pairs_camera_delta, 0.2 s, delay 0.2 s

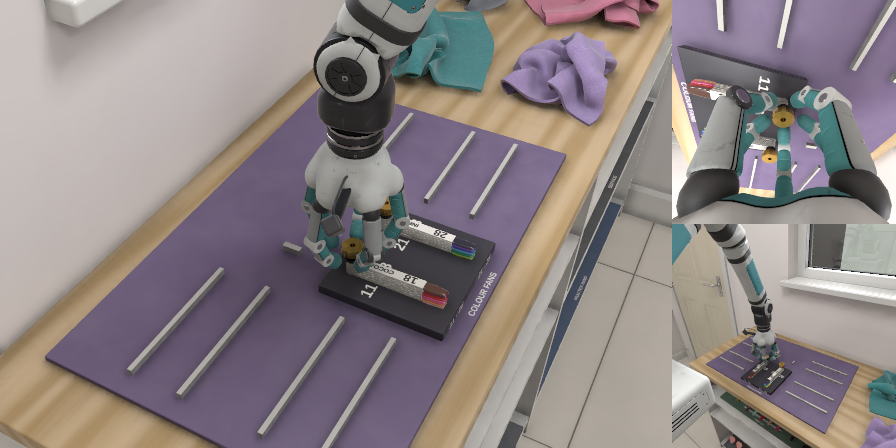R 19 26 946, -1 74 67, -38 -62 68, 37, tips 0 -26 147, 25 -8 147, 16 21 147, -16 22 147, -25 -8 147. Base. Camera 713, 1 -74 -67

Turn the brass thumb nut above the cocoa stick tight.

position x=+1 y=+0 z=+0 rotation rx=+0.2 ry=-36.1 rz=-32.9 grip=-1 thumb thumb_x=+0 thumb_y=+0 thumb_z=+0 index index_x=+0 index_y=+0 index_z=+0 middle middle_x=+0 middle_y=+0 middle_z=+0 ring ring_x=+0 ring_y=+0 ring_z=+0 little little_x=+0 little_y=+0 little_z=+0
